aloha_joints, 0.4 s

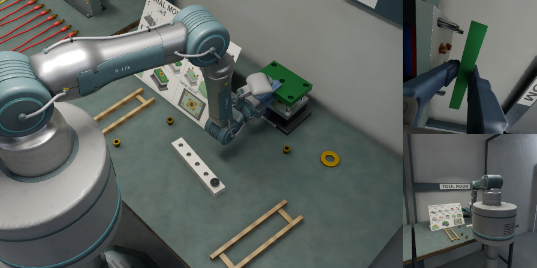R joints 14 88 86 -15 -85 91, 747 -121 143, 100 0 -1, 1 0 100, 22. Torso joints 438. Base. Camera -115 -663 1156, 43 44 -79, 71 -70 0
[0.253, 1.542, 1.508, -0.254, -1.480, 1.594, 0.24, 0.438, 0.000, 0.000, 0.000]

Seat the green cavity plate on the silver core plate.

[0.253, 1.556, 1.491, -0.258, -1.488, 1.595, 0.00, 0.438, 0.000, 0.000, 0.000]
